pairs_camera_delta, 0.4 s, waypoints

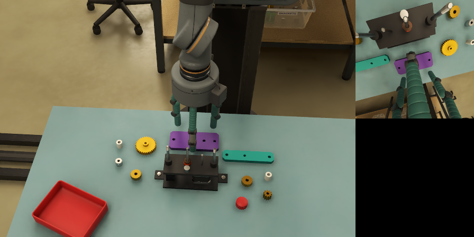R 41 30 1060, 3 65 76, -92 32 -24, 85. Base. Camera 857, -2 -65 -76

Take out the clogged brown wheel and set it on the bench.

position x=-3 y=-36 z=-54 rotation rx=+0.4 ry=+11.3 rz=+13.3 grip=-40
